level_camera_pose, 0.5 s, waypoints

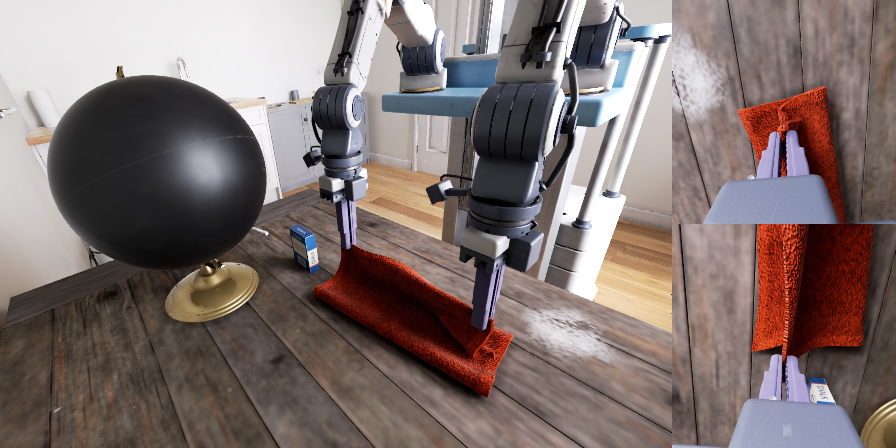R -4 312 519, 0 100 -1, -78 -1 -63, 4. L 163 311 302, 0 100 0, -77 0 -63, 5. Camera 381, -4 46 88, 100 9 0
R499578380500600499422499437004 L541578326500600500423500437005

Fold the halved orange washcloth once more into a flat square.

R504588384500600500422500437001 L547588330500600500423500437000
